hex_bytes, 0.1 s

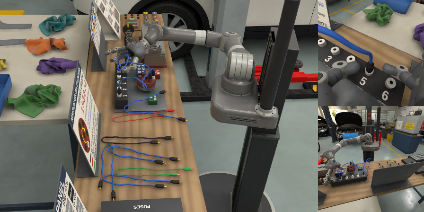R -182 1074 1791, -72 53 -44, -55 -4 84, 46, tips 0 -35 160, 30 114 166, 0 34 161, -30 111 167. Base. Camera 1171, 2 60 80, 100 -3 0

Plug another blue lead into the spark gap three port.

800800800800800800AA580080080080081D7EA8008008008008167F1800800800
